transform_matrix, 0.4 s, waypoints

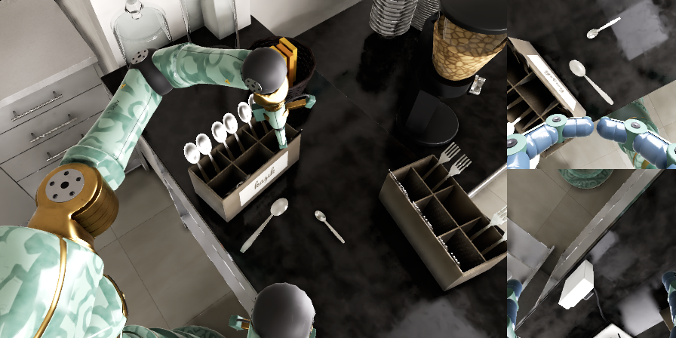R 357 26 327, 0 0 -100, 0 100 0, 83, tips 0 -50 96, 0 49 97. L 318 372 347, 18 4 -98, 22 -98 0, 1, tips 0 8 85, 0 -4 85. Camera 364 -78 956, -12 52 -84, 99 16 -5
right matrix: -1.000 0.000 -0.002 0.357 0.000 1.000 -0.002 0.026 0.002 -0.002 -1.000 0.327; gripper: 0.083; thumb: 0.000 -0.050 0.096; index: 0.000 0.049 0.097
left matrix: 0.959 0.222 0.176 0.318 0.219 -0.975 0.038 0.372 0.180 0.002 -0.984 0.347; gripper: 0.001; thumb: 0.000 0.008 0.085; index: 0.000 -0.004 0.085

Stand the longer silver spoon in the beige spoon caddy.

left matrix: 0.789 0.615 -0.008 0.319 0.615 -0.789 -0.007 0.379 -0.011 0.000 -1.000 0.220; gripper: 0.043; thumb: 0.000 0.026 0.085; index: 0.000 -0.025 0.085
